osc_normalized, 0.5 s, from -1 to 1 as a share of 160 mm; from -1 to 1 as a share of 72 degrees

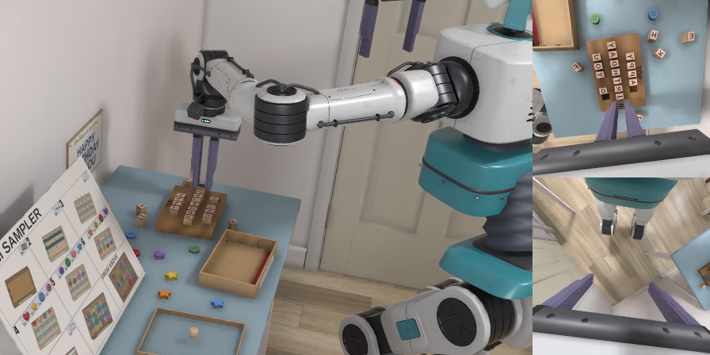R 371 20 295, 0 0 -100, 0 100 0, 128. L 375 490 43, 0 0 -100, 69 72 0, 16. Base. Camera -838 1317 817, 69 -57 -45, -58 -80 12

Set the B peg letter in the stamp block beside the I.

[0.000, 0.000, 0.000, 0.000, 0.000, 0.000, -1.00, -0.015, -0.007, -0.089, 0.003, -0.004, 0.003, 1.00, 0.000, 0.000, 0.000]
